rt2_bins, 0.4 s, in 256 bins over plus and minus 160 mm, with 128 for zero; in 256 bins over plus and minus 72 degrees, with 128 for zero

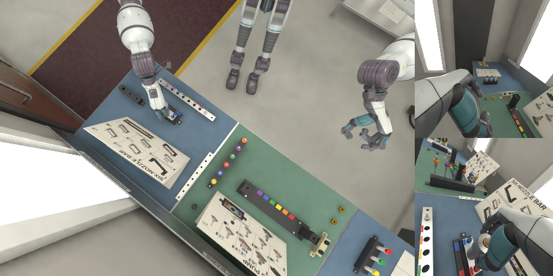R 706 -386 978, -1 0 -100, 92 39 0, 54, tips 21 20 153, 34 95 155, 9 95 154. L 732 405 1216, 60 -22 -76, -35 -94 0, 25, tips 24 -27 133, 25 -89 136, 9 -55 93. Base. Camera 990 -75 2014, -18 -6 -98, -25 97 -1

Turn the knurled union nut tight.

0 128 128 129 128 127 183 138 128 128 128 128 128 128 128 128 128 128 128 128 128 128 128 203 128 128 128 128 128 128 128 128 128 128 128 128
